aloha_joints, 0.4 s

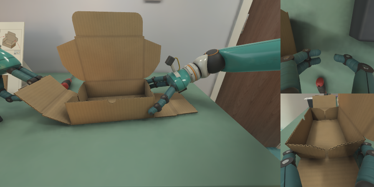R joints 65 56 -61 83 136 -47 5, 520 -71 33, 1 88 -48, 100 -1 0, 126, tips 0 -85 139, 12 79 142, -12 79 143. L joints 73 70 -57 84 97 -77 -64, 534 304 41, -3 -26 -97, 2 97 -26, 30, tips 0 24 130, 12 -23 131, -12 -23 131. Torso joints 435. Base. Head -7 28. Camera 194 -11 219, 88 -10 -47, -12 -99 0
[1.271, 1.219, -0.996, 1.458, 1.702, -1.343, -1.122, 0.23, 0.000, 0.024, 0.130, 0.012, -0.023, 0.131, -0.012, -0.023, 0.131, 1.143, 0.975, -1.061, 1.453, 2.367, -0.815, 0.094, 1.00, 0.000, -0.085, 0.139, 0.012, 0.079, 0.142, -0.012, 0.079, 0.143, 0.435, 0.000, 0.000, 0.000, -0.118, 0.488]

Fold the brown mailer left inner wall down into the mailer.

[1.317, 1.149, -0.975, 1.540, 1.688, -1.349, -0.967, 0.24, 0.000, 0.024, 0.130, 0.012, -0.023, 0.131, -0.012, -0.023, 0.131, 1.146, 0.968, -1.065, 1.440, 2.371, -0.824, 0.101, 1.00, 0.000, -0.061, 0.148, 0.012, 0.065, 0.146, -0.012, 0.060, 0.149, 0.435, 0.000, 0.000, 0.000, -0.118, 0.488]
